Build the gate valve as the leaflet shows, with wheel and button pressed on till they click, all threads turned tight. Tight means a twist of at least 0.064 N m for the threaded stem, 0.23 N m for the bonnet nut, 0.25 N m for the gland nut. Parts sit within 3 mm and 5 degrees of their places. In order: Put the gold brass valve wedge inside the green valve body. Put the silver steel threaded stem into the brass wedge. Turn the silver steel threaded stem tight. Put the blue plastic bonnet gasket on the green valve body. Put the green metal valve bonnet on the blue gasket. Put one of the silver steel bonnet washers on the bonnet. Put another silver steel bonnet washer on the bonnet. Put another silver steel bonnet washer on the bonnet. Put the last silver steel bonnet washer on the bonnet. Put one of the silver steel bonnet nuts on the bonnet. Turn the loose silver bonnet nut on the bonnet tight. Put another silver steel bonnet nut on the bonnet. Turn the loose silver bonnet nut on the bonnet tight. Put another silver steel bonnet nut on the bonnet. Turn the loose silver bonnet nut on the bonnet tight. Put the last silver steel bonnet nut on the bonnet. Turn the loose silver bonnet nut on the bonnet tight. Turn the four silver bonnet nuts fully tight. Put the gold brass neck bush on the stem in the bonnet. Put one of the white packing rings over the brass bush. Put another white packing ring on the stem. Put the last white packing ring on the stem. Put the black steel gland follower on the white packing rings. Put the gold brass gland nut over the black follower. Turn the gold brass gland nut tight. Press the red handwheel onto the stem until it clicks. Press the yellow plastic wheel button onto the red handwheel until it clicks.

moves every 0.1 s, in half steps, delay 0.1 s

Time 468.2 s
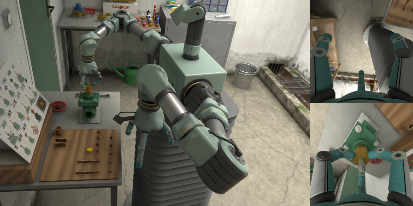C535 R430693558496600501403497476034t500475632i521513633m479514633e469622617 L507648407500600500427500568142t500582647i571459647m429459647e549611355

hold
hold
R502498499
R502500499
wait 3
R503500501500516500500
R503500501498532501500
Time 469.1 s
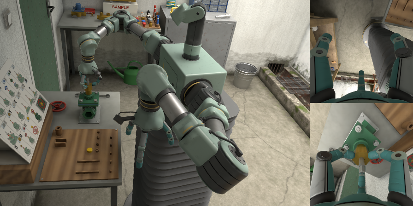C535 R430693558496600501403496476034t500475632i521513633m479514633e469622617 L508648407500600500427500568142t500582647i571459647m429459647e549611355

R503500501498544501500
R503500501497548499500
R500500500497548499500
R500500500497548499500
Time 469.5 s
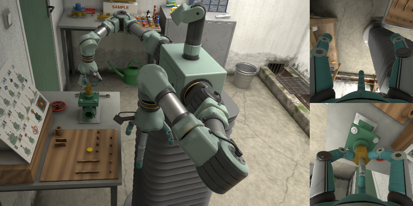C535 R430693558496600501400496505034t500475632i521513633m479514633e469623617 L507648407500600500427500568142t500582647i571459647m429459647e549611355

R503500501498548501500
R503500501498548501500
R503500501498548501500
R500500500498548501500
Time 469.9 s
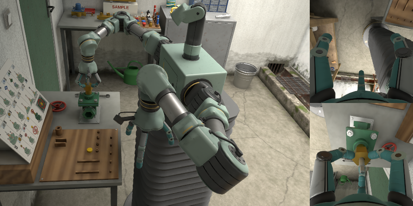C535 R430693558496600501405496530034t500475632i521513633m479514633e469624618 L508648407500600500427500568142t500582647i571459647m429459647e549611355

R501500502498548501500i477492485
R501500502498546501500
R501500502497546499500
R501500502497548499500
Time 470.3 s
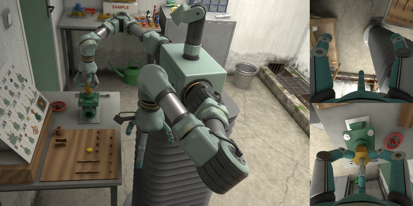C535 R430693558496600501417496556034t500475632i521513633m479514633e469624618 L508648406500600500427500568142t500582647i571459647m429459647e549611355

R501500502498548501500
R503500501498548501500
R503500501497546502500
R501500502497548502500
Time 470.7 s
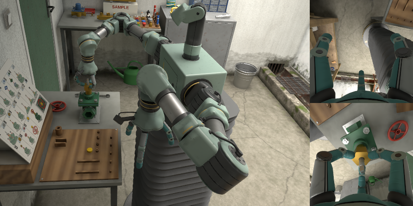C535 R430693558497600501440497580034t500475632i521513633m479514633e468626618 L507648406500600500427500568142t500582647i571459647m429459647e549611355

R501500502497548502500
R501500502498548501500i478493485m519491488e495500496
R501500502498546501500
R501500502498546501500
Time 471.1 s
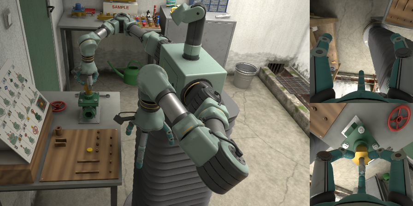C535 R430693558497600502466497594034t500475632i521513633m479514632e468626618 L508648406500600500427500568142t500582647i571459647m429459647e549611355

R503500501497546502500i477492484
R503500501497548502500
R501500502497548502500
R501500502498546501500i478493485
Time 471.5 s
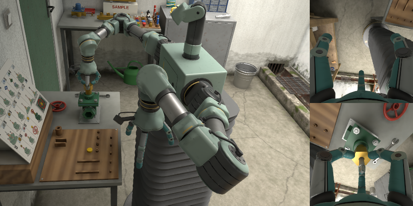C535 R430693558496600501490498600034t500475632i521513633m479514632e469626618 L507648407500600500427500568142t500582647i571459647m429459647e549611355

R501500502498546501500
R501500502498546501500t500510494i477492484
R501500502497548502500
R501500502497548502500
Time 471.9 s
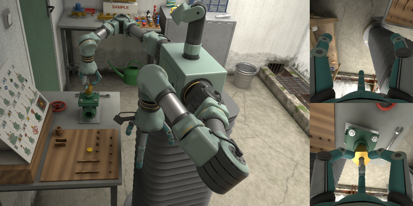C535 R430693558497600502519499598034t500475632i521513633m479514632e468627618 L508648406500600500427500568142t500582647i571459647m429459647e549611355

R501500502497548502500
R503500501498546501500
R503500501498546501500
R503500501498546501500e499496498
